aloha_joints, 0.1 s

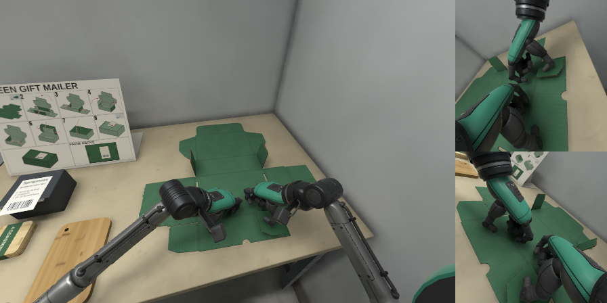R joints -11 18 -1 132 36 -79 -9, 365 -153 12, -6 16 -98, 88 46 3, 31, tips 16 16 108, 16 79 109, 6 44 74, -10 40 66, -22 39 60. L joints 29 25 -54 115 36 -69 8, 361 -58 1, -7 -6 -100, -57 82 -1, 32, tips 16 -14 108, 16 -80 109, 6 -44 74, -10 -40 66, -21 -39 60. Torso joints 293. Base. Head -10 38. Camera 115 -14 504, 72 -14 -68, -17 -98 1
[0.504, 0.429, -0.944, 2.003, 0.625, -1.209, 0.142, 0.34, 0.016, -0.014, 0.108, 0.016, -0.080, 0.109, 0.006, -0.044, 0.074, -0.010, -0.040, 0.066, -0.021, -0.039, 0.060, -0.186, 0.311, -0.012, 2.298, 0.624, -1.374, -0.156, 0.32, 0.016, 0.016, 0.108, 0.016, 0.079, 0.109, 0.006, 0.044, 0.074, -0.010, 0.040, 0.066, -0.022, 0.039, 0.060, 0.293, 0.000, 0.000, 0.000, -0.173, 0.669]

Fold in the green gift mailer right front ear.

[0.493, 0.433, -0.946, 1.995, 0.624, -1.195, 0.139, 0.37, 0.017, -0.012, 0.112, 0.015, -0.081, 0.110, 0.006, -0.044, 0.075, -0.010, -0.040, 0.066, -0.021, -0.039, 0.060, -0.159, 0.336, 0.026, 2.322, 0.678, -1.421, -0.159, 0.33, 0.016, 0.015, 0.109, 0.015, 0.079, 0.109, 0.006, 0.044, 0.074, -0.010, 0.040, 0.066, -0.022, 0.039, 0.060, 0.293, 0.000, 0.000, 0.000, -0.175, 0.669]
